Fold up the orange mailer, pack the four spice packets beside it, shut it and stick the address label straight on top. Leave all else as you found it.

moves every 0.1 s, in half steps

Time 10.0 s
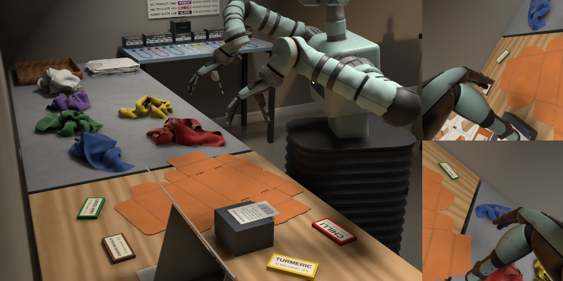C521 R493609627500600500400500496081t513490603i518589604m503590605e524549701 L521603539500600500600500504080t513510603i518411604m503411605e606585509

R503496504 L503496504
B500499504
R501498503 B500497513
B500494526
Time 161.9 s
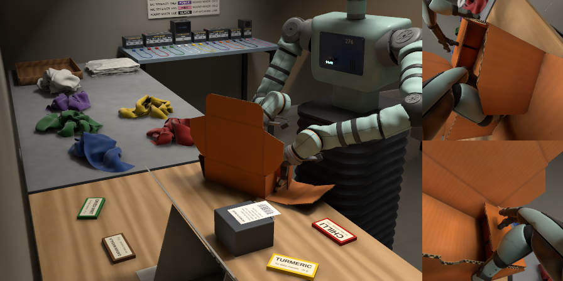C521 R521656613477597490410475464081t506493603i521611592m503589603e547640697 L541670575474594477575505434000t512478604i517468601m504468601e633601549

R496510509504478495500
R494510513505476494500t500503501
R494508513505478494500t500502500e465484532
R496508509504486495500t500501500
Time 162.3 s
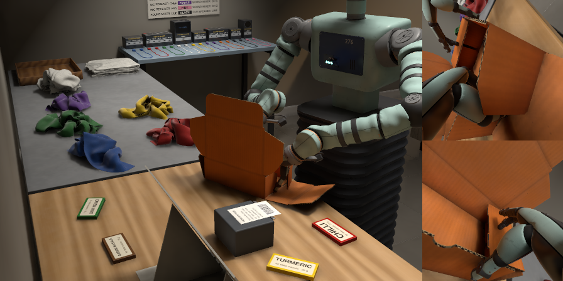C521 R520656615479597488417476450081t508496604i521611592m503589603e541637703 L541670575474594477575505434000t512478604i517468601m504468601e633601549

hold
hold
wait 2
R500498500500500500500 L500498500500500500500
hold
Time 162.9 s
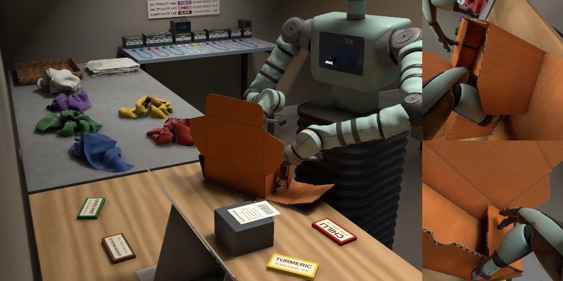C521 R520656615478597487418475449081t508496604i521611592m503588604e540637704 L541670575474594477575504434000t512478604i517468601m504469601e633601549

hold
hold
hold
R500502504502498496500
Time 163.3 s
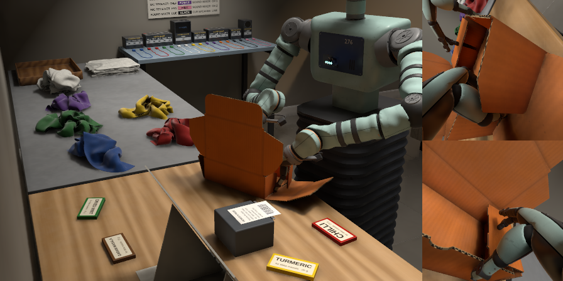C521 R520656615479597488418476449081t508496604i521611592m504589604e540637704 L541670575474594477575504434000t512478604i517468601m504469601e633601549

R500504504503498495500
R500506504
R500506504502500496500
hold
hold
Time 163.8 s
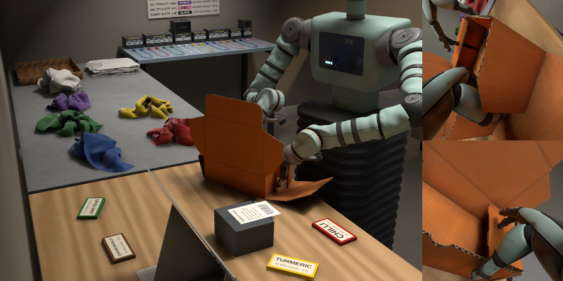C521 R520656615480597488418477448081t508496604i521611592m504590604e540637705 L541670575474594477575504434000t512478604i517468601m504469601e633601549

R495504511504480497500 L501504503
R489504519505460498500 L501506503
R485504522506454501500e434448556 L501508503
R484504519505452503500
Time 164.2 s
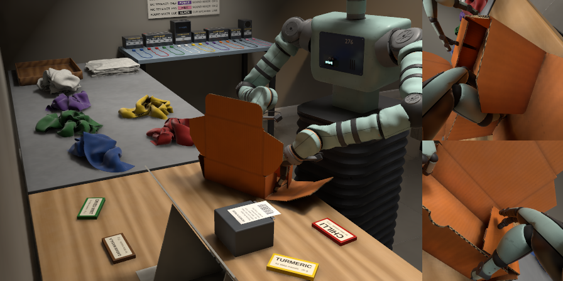C521 R519656618482597486432477430081t508496604i521611592m504590604e530630713 L541670575474594476575504434000t512478604i517468601m504469601e633601549

R483504518507452503500
R482504516507452503500 L502506501
R482504514505452503500
R481506513505454504500
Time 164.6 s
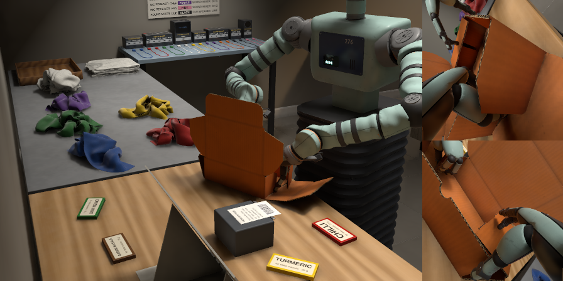C521 R516656621483597483459477412081t508496604i521611592m504589604e520618723 L541670575474594476575504434000t512478604i517468601m504469601e633601549

R479506512503454508500
R478506510502454510500
R477506507502454510500
R478506505502452510500
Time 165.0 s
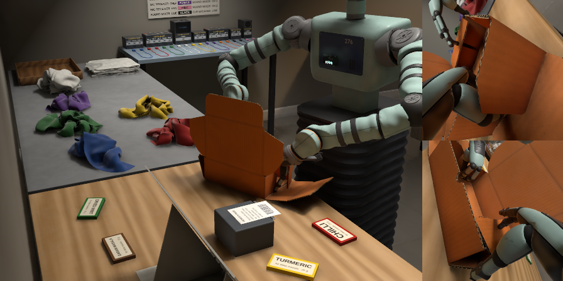C521 R511657623482595476499476403081t509495604i521611592m503591604e513605727 L541670575474594476575504434000t512478604i517468601m504469601e633601549

R477504502499454511500
R478504499498456510500
R483504499498464508500
R491504496499476506500
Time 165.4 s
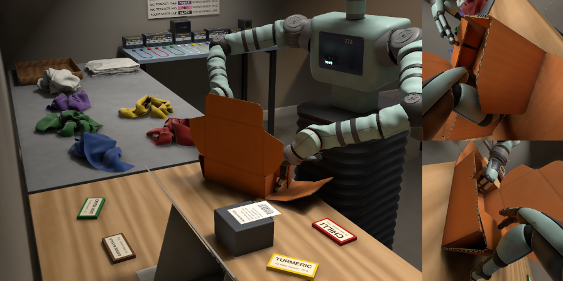C521 R508657622484593468532474409081t508496604i521611592m503591604e505585720 L541670575474594476575504434000t512478604i517468601m504469601e633601549

R490502498501482507500e484384402
R481500502500482509500e496404410
R478500501500476509500
R479500497496466509500
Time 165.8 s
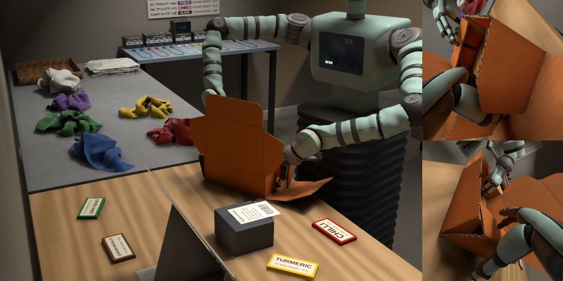C521 R504657622484591462547473416081t508496604i521611592m504591604e504567703 L541670575474594476575504434000t512478604i517468601m504469601e633601549

R480502495493458510500e506496450
R479502493493454510500e505514460
R483504494497462507500e505520471
R493502497500482504500
